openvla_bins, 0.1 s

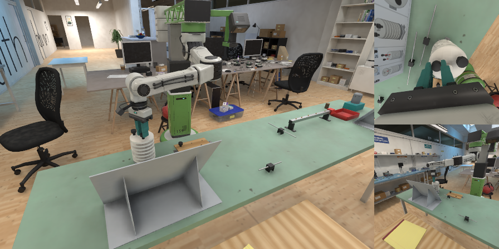R -197 38 852, 0 89 46, -82 -26 50, 23. Base. Camera 616, 0 -89 -45

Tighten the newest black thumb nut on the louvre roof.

128 128 128 128 128 128 94 128 128 128
